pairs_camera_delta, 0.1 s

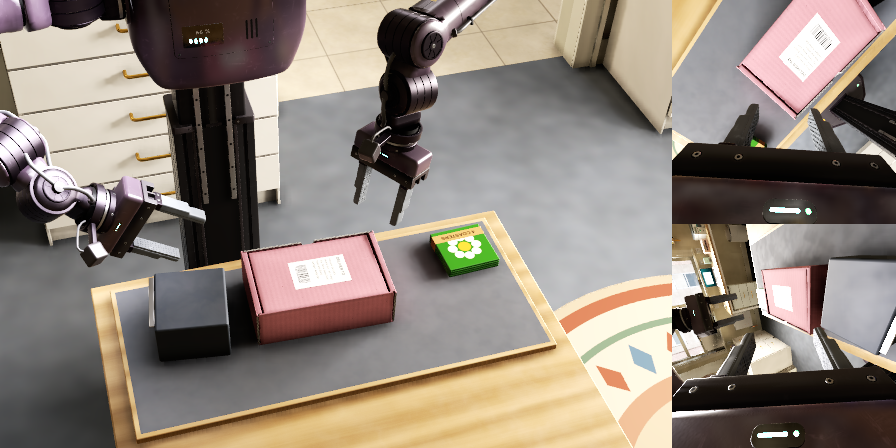R -222 16 1485, 81 26 53, -54 69 48, 70. L 65 -28 1570, -18 78 60, -79 -48 39, 59. Base. Camera 2151, 2 -72 -69

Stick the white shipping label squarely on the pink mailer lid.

R: position x=+0 y=+0 z=+0 rotation rx=+0.1 ry=+0.0 rz=+0.0 | L: position x=+17 y=-12 z=-2 rotation rx=-0.1 ry=+1.2 rz=+1.5 grip=+11 | base forward=+0 left=+0 turn_left=+0.0
